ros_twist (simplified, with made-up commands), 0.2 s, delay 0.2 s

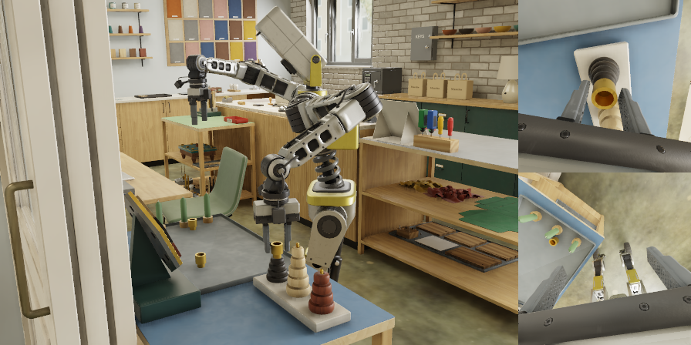R 465 -23 1183, 0 0 -100, 0 -100 0, 110. L 75 591 935, -1 0 -100, -95 -32 1, 40. Base. Camera -126 1788 1417, 19 -95 -23, -98 -19 -3

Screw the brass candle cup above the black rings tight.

right_twist: {linear: {x: 0.000, y: 0.000, z: 0.000}, angular: {x: 0.00, y: 0.00, z: 0.00}}
right_gripper: {position: 0.110}
left_twist: {linear: {x: -0.001, y: 0.000, z: -0.003}, angular: {x: 0.02, y: -0.01, z: 0.43}}
left_gripper: {position: 0.040}
cmd_vel: {linear: {x: 0.000, y: 0.000}, angular: {z: 0.00}}
